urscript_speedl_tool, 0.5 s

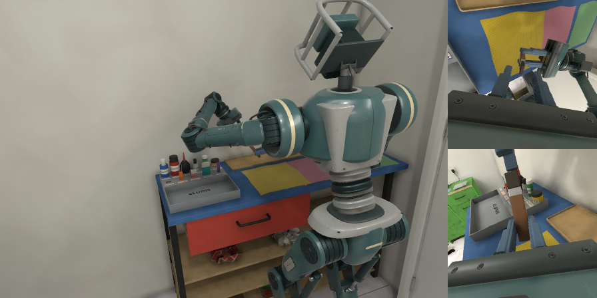R 120 557 1321, -96 27 3, 3 1 100, 21. L 54 471 1325, 58 81 -2, 81 -58 -3, 37. Base. Camera 685, -2 37 93, 100 6 0

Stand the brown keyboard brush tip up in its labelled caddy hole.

speedl(in_tool([0.000, -0.001, 0.001, 0.00, 0.00, 0.00]), a=5) # right
rq_move(215) # right
speedl(in_tool([-0.003, 0.000, 0.046, 0.02, 0.01, -0.01]), a=5) # left
rq_move(169) # left
set_base([0.000, 0.000, 0.000])
